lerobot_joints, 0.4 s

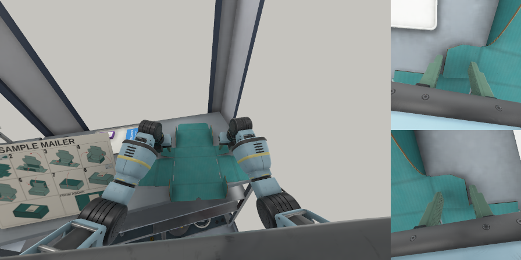R joints 41 2 -7 79 10 -95 10, 567 -208 34, 28 9 -96, -2 -99 -10, 46. L joints 46 -1 -20 72 11 -91 20, 575 115 35, 28 -9 -96, -2 -100 9, 46. Torso joints 517. Base. Head -5 42. Camera 96 -7 598, 74 -6 -67, -9 -100 0
{"right_j1.pos": 41.2, "right_j2.pos": 2.3, "right_j3.pos": -7.5, "right_j4.pos": 78.8, "right_j5.pos": 9.7, "right_j6.pos": -94.9, "right_j7.pos": 9.9, "right_grip.pos": 41, "left_j1.pos": 45.7, "left_j2.pos": -1.5, "left_j3.pos": -19.9, "left_j4.pos": 72.4, "left_j5.pos": 10.8, "left_j6.pos": -91.5, "left_j7.pos": 19.8, "left_grip.pos": 41, "t1.pos": 516.5, "forward.pos": 0.0, "left.pos": 0.0, "turn_left.pos": 0.0, "pan.pos": -4.9, "tilt.pos": 42.0}

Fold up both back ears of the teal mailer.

{"right_j1.pos": 42.2, "right_j2.pos": 1.6, "right_j3.pos": -7.7, "right_j4.pos": 74.3, "right_j5.pos": 9.6, "right_j6.pos": -94.0, "right_j7.pos": 10.0, "right_grip.pos": 41, "left_j1.pos": 46.7, "left_j2.pos": -2.5, "left_j3.pos": -19.7, "left_j4.pos": 67.1, "left_j5.pos": 11.3, "left_j6.pos": -90.1, "left_j7.pos": 19.5, "left_grip.pos": 41, "t1.pos": 517.1, "forward.pos": 0.0, "left.pos": 0.1, "turn_left.pos": 0.0, "pan.pos": -4.9, "tilt.pos": 42.0}
